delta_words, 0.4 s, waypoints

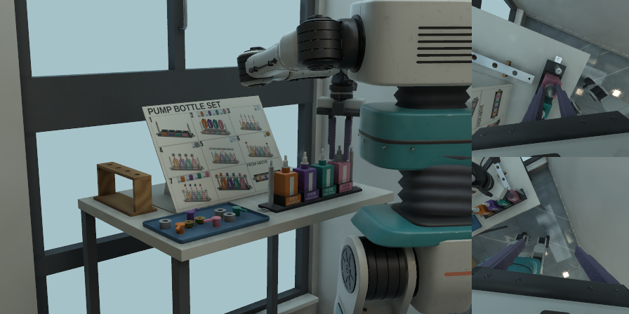R 575 44 1566, 0 100 0, 99 0 12, 128. L 296 354 1694, -1 100 0, 93 1 -37, 29. Base. Camera 465, 0 21 98, 100 0 0

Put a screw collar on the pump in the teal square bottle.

R right 0 L right 1 cw 2 open 10 B500500500
